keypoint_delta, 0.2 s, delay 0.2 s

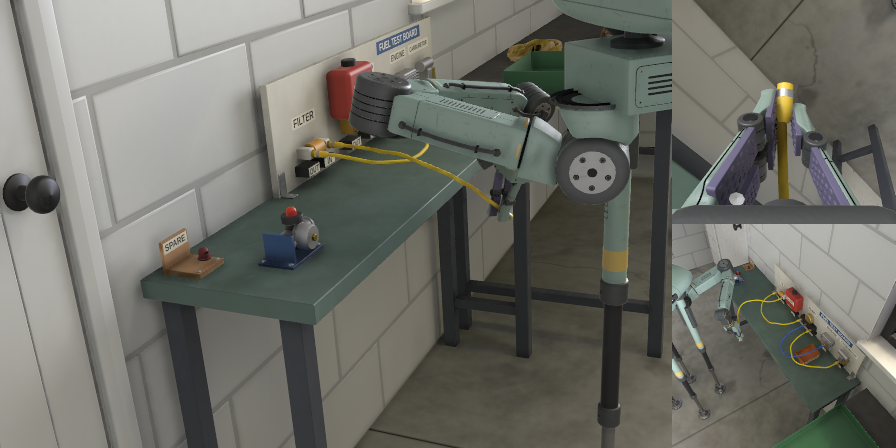R 287 632 1685, -22 95 23, 28 28 -92, 11. Base. Camera 1361, -3 35 94, 100 9 0

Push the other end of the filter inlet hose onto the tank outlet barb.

R469429520548499517555492545 B500500500
